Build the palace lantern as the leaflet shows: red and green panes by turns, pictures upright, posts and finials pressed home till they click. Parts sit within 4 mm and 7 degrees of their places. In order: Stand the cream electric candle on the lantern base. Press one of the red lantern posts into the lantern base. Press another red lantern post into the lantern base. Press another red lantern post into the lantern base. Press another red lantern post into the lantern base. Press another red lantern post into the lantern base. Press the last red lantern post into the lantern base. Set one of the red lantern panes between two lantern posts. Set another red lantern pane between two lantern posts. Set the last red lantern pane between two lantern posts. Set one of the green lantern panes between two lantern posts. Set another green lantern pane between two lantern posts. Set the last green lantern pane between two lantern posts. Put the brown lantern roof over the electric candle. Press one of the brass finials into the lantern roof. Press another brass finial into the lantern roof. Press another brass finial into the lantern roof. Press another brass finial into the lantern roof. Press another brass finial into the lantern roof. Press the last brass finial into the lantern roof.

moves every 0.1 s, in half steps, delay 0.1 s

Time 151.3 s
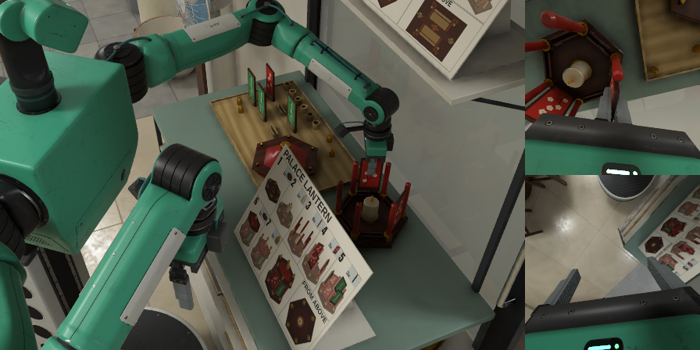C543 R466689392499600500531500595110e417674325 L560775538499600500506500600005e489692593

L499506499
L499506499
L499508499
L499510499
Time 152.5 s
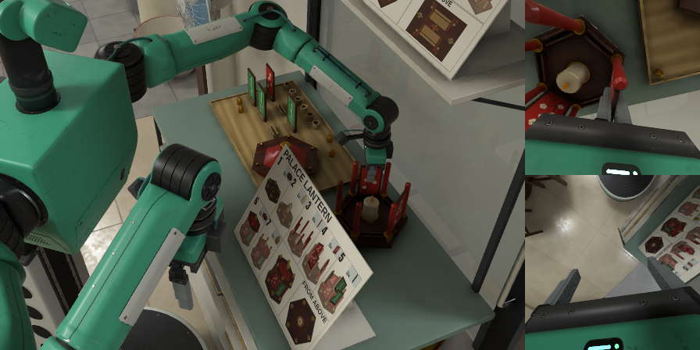C543 R465689392499600500531500595110e417673325 L560781538499600500506500600005e490694591

L497498500
hold
hold
hold
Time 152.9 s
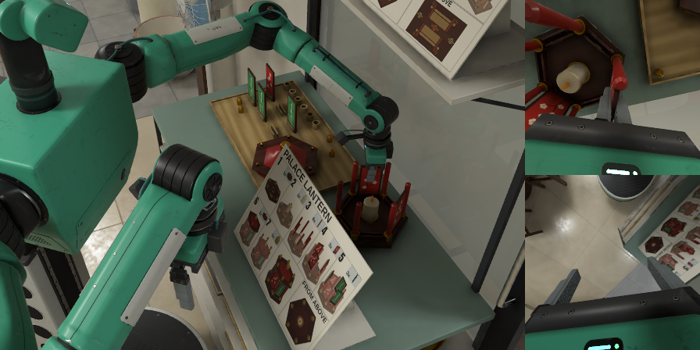C543 R466689392499600500531500595110e417673325 L560781538499600500506500600005e490694591

hold
L497498500500500500510
L497498500500500500506
hold
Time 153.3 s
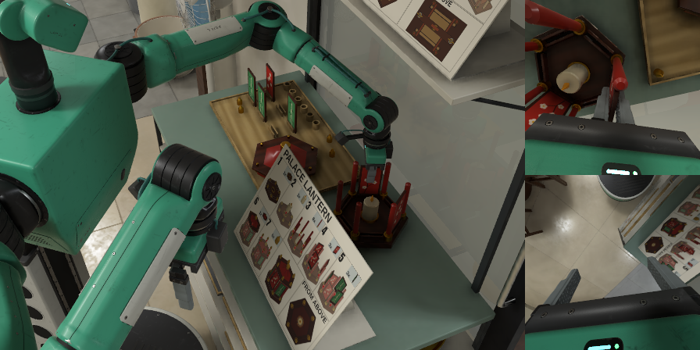C543 R466689392499600500531500595110e417673325 L560781538499600500506500600013e490694591

hold
hold
hold
L499498499501500499505
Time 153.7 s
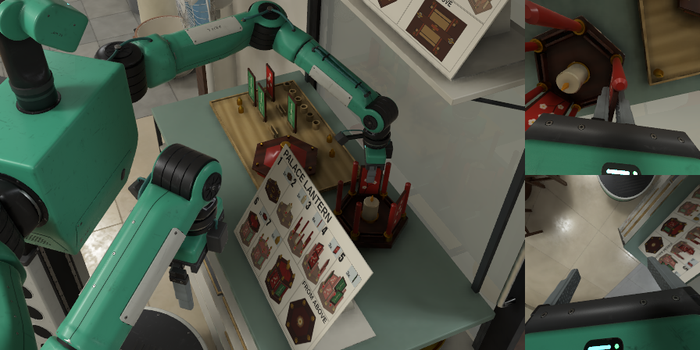C543 R466689392499600500531500595110e417673325 L560781538499600500506500600011e490694591

L499484499
L497460500500500500506
L497434500
L496414502500502500500
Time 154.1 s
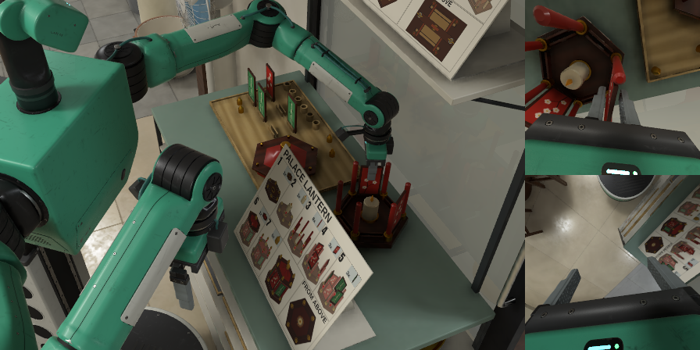C543 R466689392499600500531500595110e417673325 L560776538500600500506500600022e490692592

L488416516500508500500e485470522
L473434541500518500500e470474535
L460454564500528500500
L452474584500534500500
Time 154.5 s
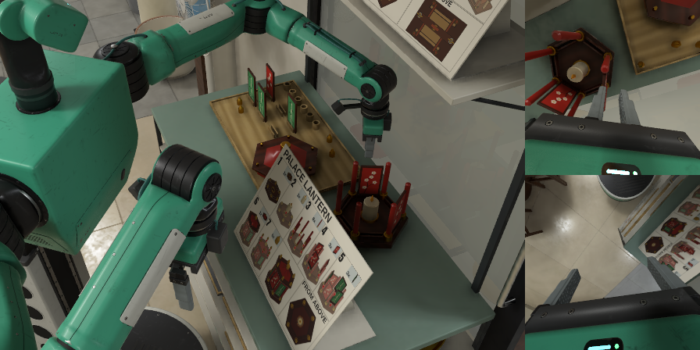C543 R466689392499600500531500595110e417673325 L557760544500600500516500599022e485686598

L447486595500536500500
L444494595501534501500
L445498594501534501500
L446502592500536500503
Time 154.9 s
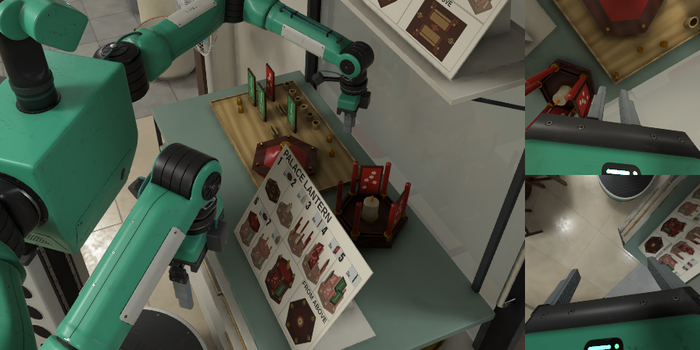C543 R466689393499600500531500595110e417673325 L545757564500600500541500591022e469686612

L447504595500536500500
L445504597501534501500
L447502595503534500500
L448502594501536499500
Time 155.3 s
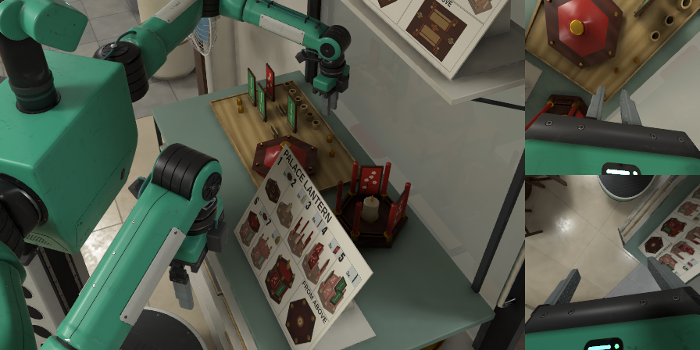C543 R466689393499600500531500595110e417673325 L534758585500600500564500577025e452688623

L447502595500536500500
L447502595501536501500
Re501500501 L448502597501536501500e435510516
L449500595500534500500
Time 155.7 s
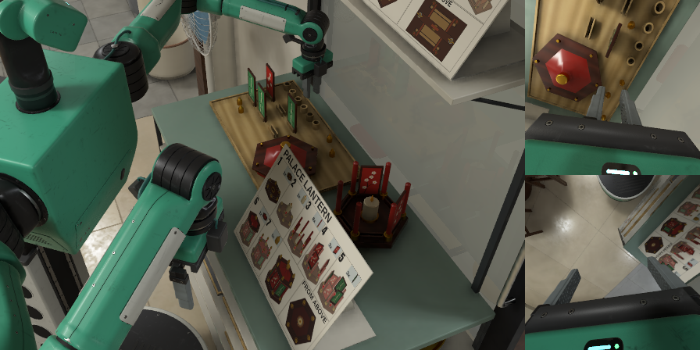C543 R466689393499600500531500595110e417674325 L523759607500600500583500556025e435689629

L450498598501530499500
L449496595503522500500
L449494595501512501500e452506504
L448494594500506500500e455508504
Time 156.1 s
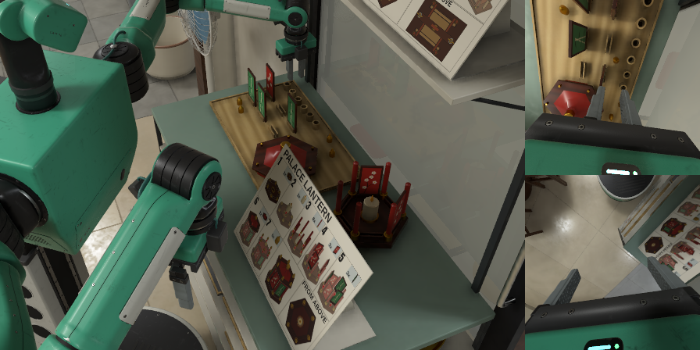C543 R466689393499600500531500595110e417673325 L512759628500600500592500539025e421690631

L445496594e452506502
L442498594e458504501
L446510584e465502500
L449528570e473504499
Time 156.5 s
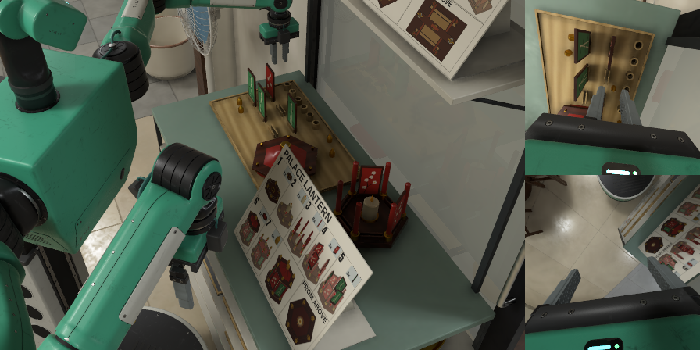C543 R465689393499600500531500595110e417673325 L500760649500600499593500537025e410691632

L463536548e484504499
L481540523
L493528504
hold
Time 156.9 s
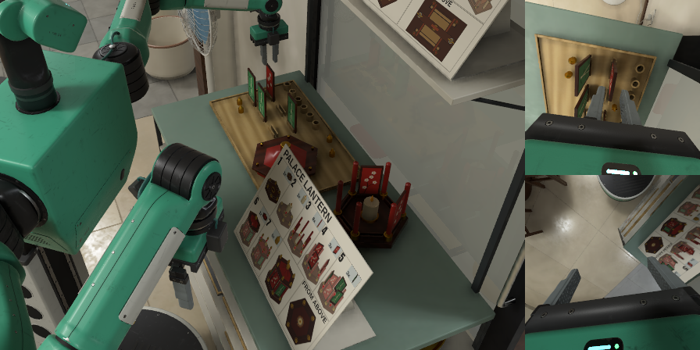C543 R466689393499600500531500595110e417674325 L494768658500600500593500537025e406693632

hold
L499496499
hold
L499510499
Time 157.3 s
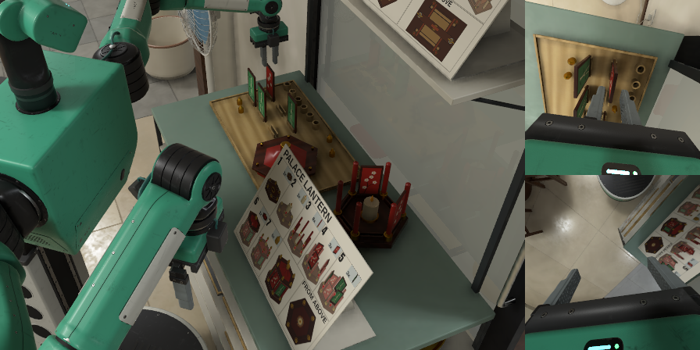C543 R466689392499600500531500595110e417674325 L494768658500600500593500537025e406692632

L499528499
L500544497500498500500
L500554497
L499552499
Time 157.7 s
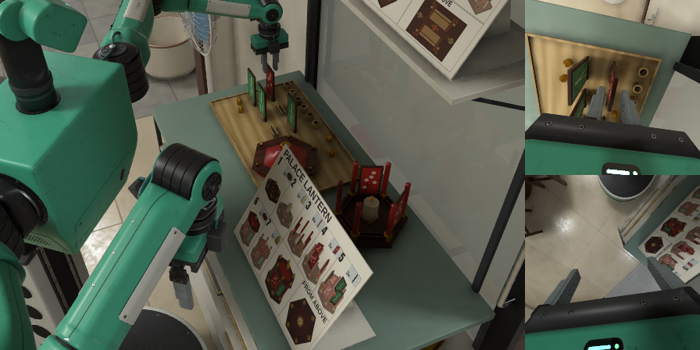C543 R466689393499600500531500595110e417674325 L494776658500600500592500538025e409693632

L497542500
L497524500
hold
L497498497
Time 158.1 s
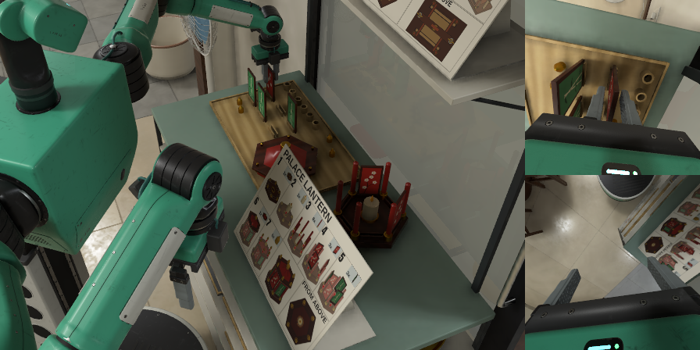C543 R466689393499600500531500595110e417674325 L494785658500600500592500538025e412693632

L497498497501500499475e500508500
hold
hold
hold
